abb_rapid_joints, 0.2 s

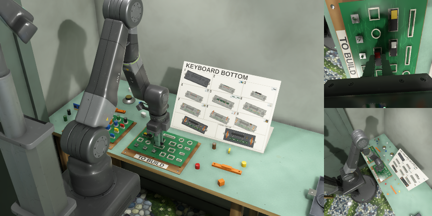R joints 1 44 115 0 21 -90, 407 -72 42, 0 0 -100, 100 -1 0, 14. Torso joints 496. Base. Camera -631 -663 1039, 72 40 -57, 47 -88 -2
MoveAbsJ [1.0,44.1,114.6,-0.1,21.4,-90.4], vmax, fine, tool0;
g_MoveTo 13.9;
Set_torso [495.7];
Set_base [0.0,0.0,0.0];

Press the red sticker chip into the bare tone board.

MoveAbsJ [1.0,45.2,114.6,-0.2,20.3,-90.3], vmax, fine, tool0;
g_MoveTo 0.0;
Set_base [0.1,0.0,0.0];
